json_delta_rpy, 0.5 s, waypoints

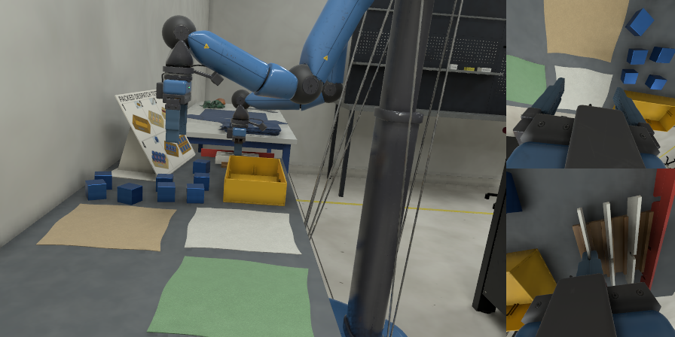R 377 -241 835, 1 0 -100, 2 -100 0, 3. L 511 342 1021, 0 0 -100, 0 -100 0, 94. Base. Camera 347 1302 1193, -2 -97 -25, -100 0 7

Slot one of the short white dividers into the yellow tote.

{"right": {"position": {"x": -5.4, "y": 12.5, "z": 60.6}, "rotation": {"roll": -0.3, "pitch": 0.3, "yaw": -0.5}, "grip": 0.00}, "base": {"forward": 0.2, "left": 0.1, "turn_left": 0.0}}
